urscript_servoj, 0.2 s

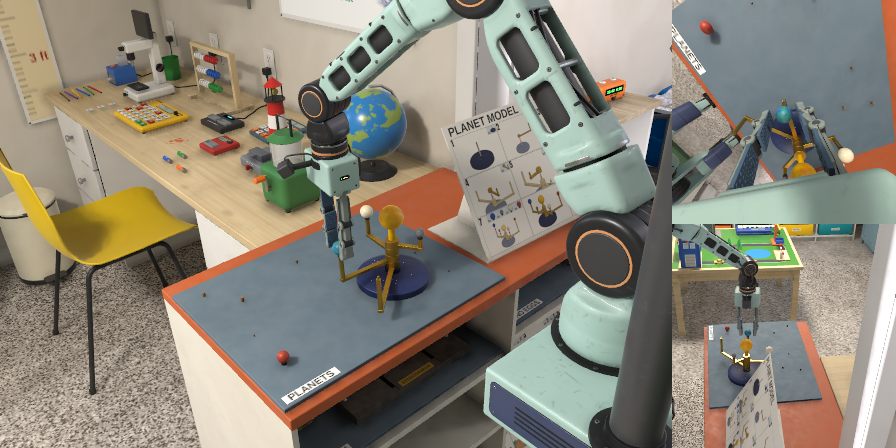R joints 0 33 10 97 -9 51 -66, 537 64 141, 0 -2 -100, 99 -17 0, 43. Torso joints 321. Camera -286 645 747, 71 -50 -49, -60 -79 -7
servoj([-0.0017, 0.5762, 0.1784, 1.7004, -0.1485, 0.8831, -1.1553])
rq_move(176)
set_torso([0.321])

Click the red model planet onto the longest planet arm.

servoj([0.0043, 0.5510, 0.1903, 1.6908, -0.1369, 0.9203, -1.1686])
